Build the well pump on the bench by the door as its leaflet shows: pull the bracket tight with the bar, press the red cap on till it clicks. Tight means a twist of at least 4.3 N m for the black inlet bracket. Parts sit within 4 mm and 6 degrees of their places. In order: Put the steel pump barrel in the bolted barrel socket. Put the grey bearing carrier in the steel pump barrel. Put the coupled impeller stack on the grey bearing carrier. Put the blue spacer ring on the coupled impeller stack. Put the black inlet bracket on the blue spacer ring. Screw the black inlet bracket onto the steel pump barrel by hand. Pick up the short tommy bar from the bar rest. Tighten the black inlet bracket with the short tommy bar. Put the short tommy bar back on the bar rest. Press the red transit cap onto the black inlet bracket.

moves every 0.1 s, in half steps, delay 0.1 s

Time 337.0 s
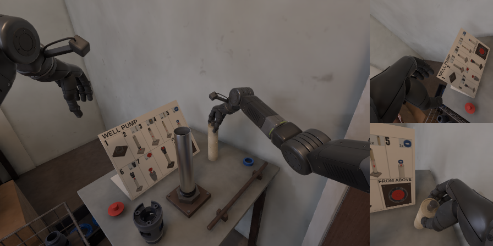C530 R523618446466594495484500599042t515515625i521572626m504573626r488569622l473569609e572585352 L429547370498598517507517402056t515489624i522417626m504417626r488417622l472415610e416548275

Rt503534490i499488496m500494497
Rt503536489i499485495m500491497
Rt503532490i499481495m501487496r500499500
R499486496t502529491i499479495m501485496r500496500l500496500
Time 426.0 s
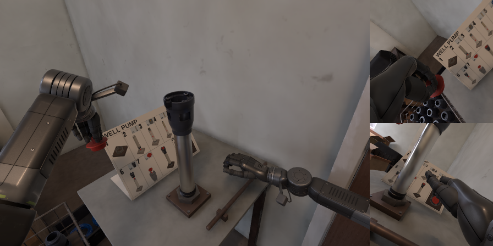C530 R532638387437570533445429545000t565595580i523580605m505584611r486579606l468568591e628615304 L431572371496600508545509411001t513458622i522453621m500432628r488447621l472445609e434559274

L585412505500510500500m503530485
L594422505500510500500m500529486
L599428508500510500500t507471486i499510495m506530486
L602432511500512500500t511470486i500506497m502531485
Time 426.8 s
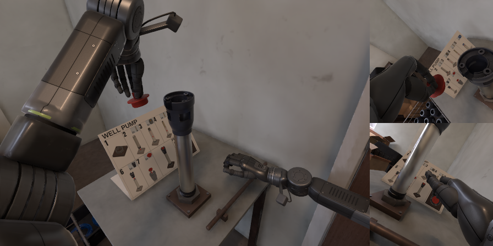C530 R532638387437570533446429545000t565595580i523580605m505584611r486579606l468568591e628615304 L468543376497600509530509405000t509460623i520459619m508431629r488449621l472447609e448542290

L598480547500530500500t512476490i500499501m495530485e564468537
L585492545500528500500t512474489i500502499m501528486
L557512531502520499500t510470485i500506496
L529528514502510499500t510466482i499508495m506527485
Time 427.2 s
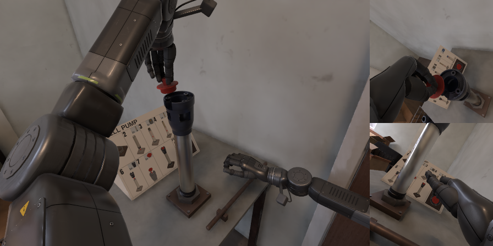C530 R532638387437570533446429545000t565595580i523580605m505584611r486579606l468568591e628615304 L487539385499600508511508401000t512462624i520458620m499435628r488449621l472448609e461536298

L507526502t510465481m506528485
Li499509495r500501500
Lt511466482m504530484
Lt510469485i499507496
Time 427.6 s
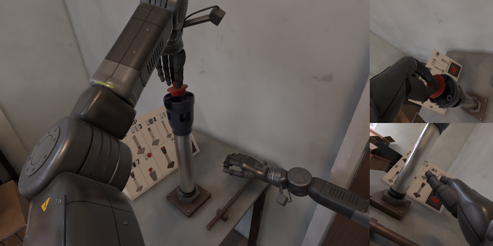C530 R532638387437570533445429545000t565595580i523580605m505584611r486579606l468568591e628615304 L491543387499600509507509401000t512461623i521458620m503433628r488449621l472448609e463538299

Lt510476490i499503498m503528486
Lt509478491i499502499
Lt510477491m505526487
L496498495i500503498
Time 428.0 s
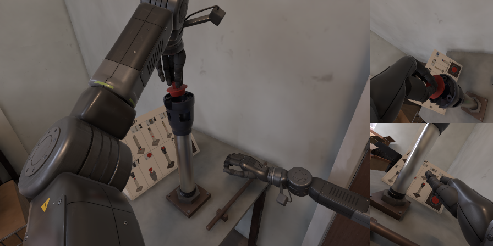C530 R532638387437570533446429545000t565595580i523580605m505584611r486579606l468568591e628615304 L492543387499600509507509401000t511462624i520457620m498435628r488450621l472448609e463538299

Lt511475489m504528485
Lt514474489i500498501m494532483
Lt514477491i500499501m494530485
hold
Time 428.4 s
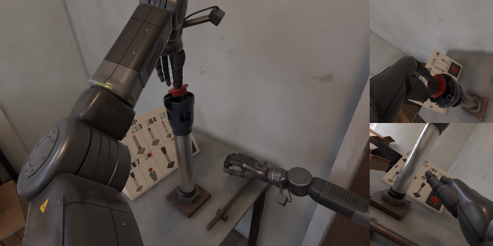C530 R532638387437570533446429545000t565595580i523580605m505584611r486579606l468568591e628615304 L491543387499600509507509401001t510461623i520460619m506432629r488450621l472448609e462539299

Lt514475489i500502499m502529485
L501498496503500503500
L504498493505500509500t513473488i500504498
L505500490509500514500t513471487m503529485
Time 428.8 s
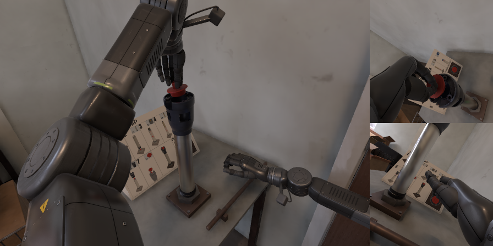C530 R532638387437570533446429545000t565595580i523580605m505584611r486579606l468568591e628615304 L491543387499600509507509401001t512462624i520459620m503434628r488450621l472448609e462539299

L505502490509500516500i499503498
L505504490509500516500t511475489i498502498m502527485
L505506490507500515500t510477490i499503498m505525486
L506504492505500511500t513475490m505527486
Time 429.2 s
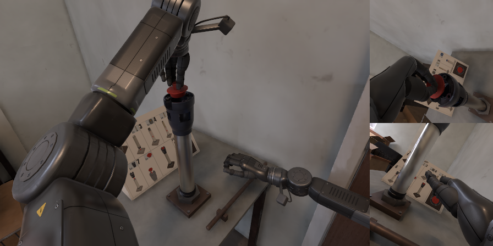C530 R532638387437570533446429545000t565595580i523580605m505584611r486579606l468568591e628615304 L492544386489598515506516401001t511462624i520458620m500434628r488450621l472448609e461540298

L502504493504500507500
L501500496504500505500
Lt505470485m507519492
hold
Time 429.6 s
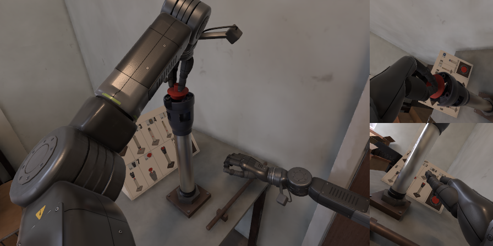C530 R532638387437570533446429545000t565595580i523580605m505584611r486579606l468568591e628615304 L493545385483597518505519402000t514462624i521456621m498437627r488450621l472448609e460541298

Lt505472487m505522490
Lt507474488m502525488
L499498496
Lt506477490i499503499m505524489r500501500l500501500
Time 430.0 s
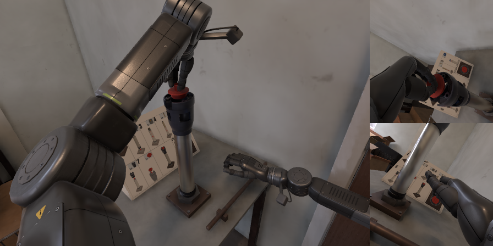C530 R532638387437570533446429545000t565595580i523580605m505584611r486579606l468568591e628615304 L493545385482597518505519402000t512460623i521456621m500433629r488450621l472448609e460541298

L497502497498500499500t506476489i499504498
L497504497496500499500t507474488i499504498m502526488
L499506496t509472487i500501499m500528486
L499506496i499504498m501527487
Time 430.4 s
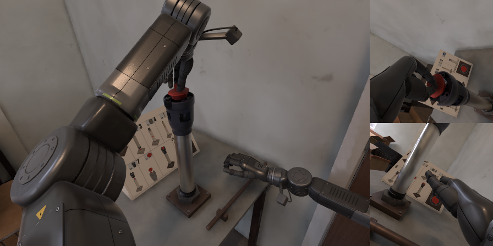C530 R532638387437570533446429545000t565595580i523580605m505584611r486579606l468568591e628615304 L493546385483597517505518402001t511461623i520458620m504432629r488451621l472449609e460541298

L499508496
L497508497i500503499m502528486
L499510498t510471486i501504498
L499510498i500505497m504527487
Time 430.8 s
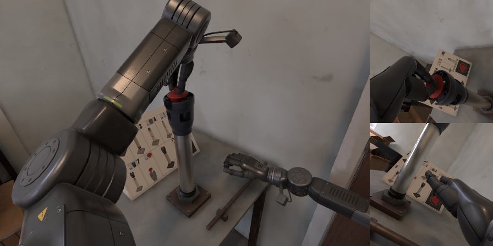C530 R532638387437570533446429545000t565595580i523580605m505584611r486579606l468568591e628615304 L493548385482597516505517402001t510460623i519458620m501432629r488451621l472449609e460542298

L499510496t510470485m500529486
L499510496i500505497
L499510496t512469485i501506497
L499512496t511468483i501507496
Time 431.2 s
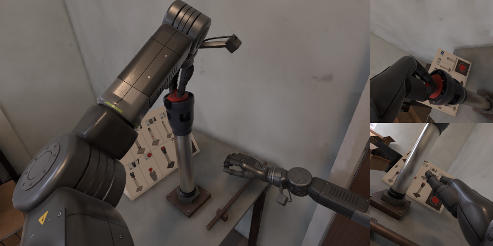C530 R532638387437570533446429545000t565595580i523580605m505584611r486579606l468568591e628615304 L493550385482597517505518402000t511460623i520457620m498433628r488451621l472449609e460544298

L497516497t509466481i498509495m507529486
Lt509466481i498510494m507530485
hold
hold
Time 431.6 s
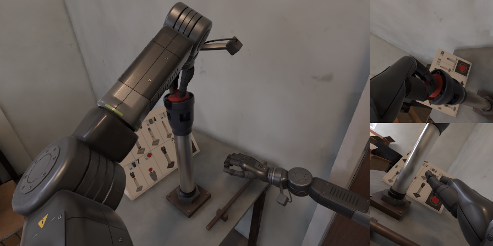C530 R532638386437570533446429545000t565595580i523580605m505584611r486579606l468568591e628615304 L493551385482597517504518402000t512458623i521457621m499432628r488451621l472449609e459545297

L498512499
hold
Lt504482493i499505497m504517494
Lt500499500i500501500m500501500
L498510499t500501500i500499500m500499500r500499500l500499500
Lt501502500i500498500m500499500r500498500l500498500
Lt502503500i500498500m501500499r500497500l500497500
L496508499498500499500t502504500i501497500m500500499r500496500l500496500
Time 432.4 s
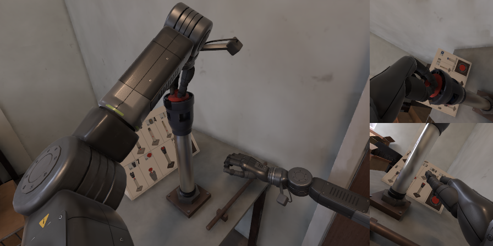C530 R532638387437570533446429545000t565595580i523580605m505584611r486579606l468568591e628615304 L493551385482597517505518402002t510459622i521455621m499428629r488450621l472447609e460545298

Lt504513502i501486503m502497498r500488500l500490500
Lt505522503i501480504m502493497r500485500l499483500
Lt507528503i501480504m504494497r500482501l500485500
Lt508529503i500478503m503499499l500490500
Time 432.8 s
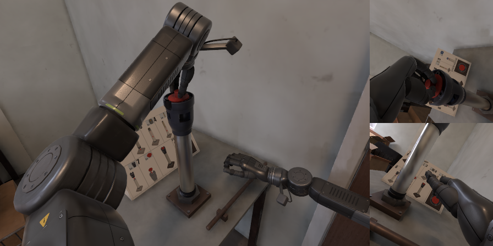C530 R532638387437570533446429545000t565595580i523580605m505584611r486579606l468568591e628615304 L493551385482597517505518402018t511465622i522441623m501424626r488436621l471434610e460545298

L497498497t508526501i499488501m502504499r500493500l501493500
L497476497t507522501i499495500m501504500
L498444499
L498408499t499500501i500501500
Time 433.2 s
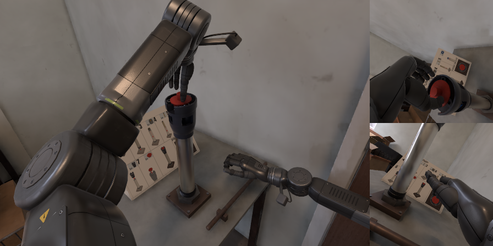C530 R532638387437570533446429545000t565595580i523580605m505584611r486579606l468568591e628615304 L493548385483597515505516401052t520493624i521426625m504426625r488426621l472425609e460543298

L500390494t496488501
L500388494t495486501e529420499
L501404496t497489500
L499428496
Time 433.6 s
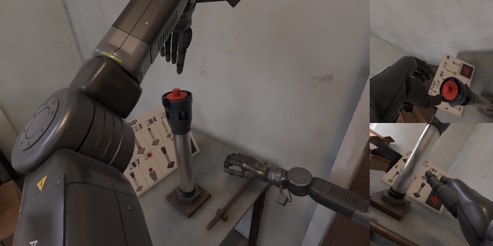C530 R532638387437570533446429545000t565595580i523580605m505584611r486579606l468568591e628615304 L493525385483597516505517402040t515482625i521426625m504426625r488426621l472424609e467526299

L497454497
L497476497
hold
hold
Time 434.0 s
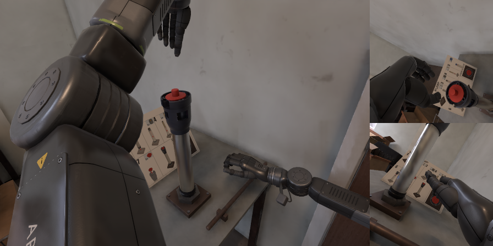C530 R532638387437570533446429545000t565595580i523580605m505584611r486579606l468568591e628615304 L493519385483597516505517402038t515480624i521427625m504426625r488426621l472424609e469522298

hold
hold
hold
hold
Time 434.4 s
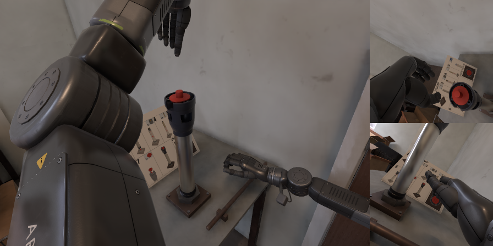C530 R532638387437570533446429545000t565595580i523580605m505584611r486579606l468568591e628615304 L493519385483597516505517402038t515480624i521427625m504426625r488426621l472424609e469522298

hold
hold
hold
hold
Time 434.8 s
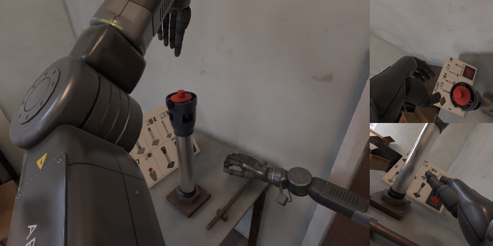C530 R532638387437570533446429545000t565595580i523580605m505584611r486579606l468568591e628615304 L493519385483597516505517402038t515480624i521427625m504426625r488426621l472424609e469522298

hold
hold
hold
hold
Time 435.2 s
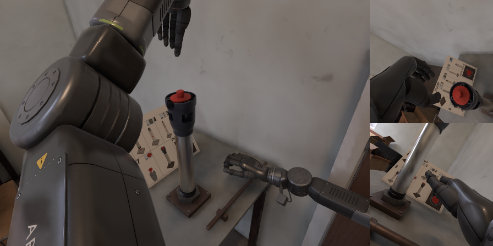C530 R532638387437570533446429545000t565595580i523580605m505584611r486579606l468568591e628615304 L493519385483597516505517402038t515480624i521427625m504426625r488426621l472424609e469522298

hold
hold
hold
hold
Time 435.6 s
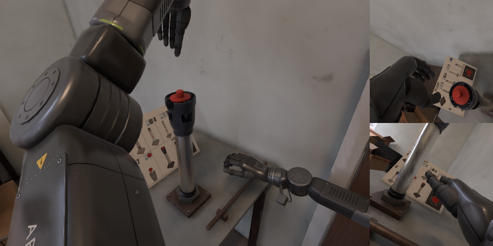C530 R532638387437570533446429545000t565595580i523580605m505584611r486579606l468568591e628615304 L493519385483597516505517402038t515480624i521427625m504426625r488426621l472424609e469522298

hold
hold
hold
hold
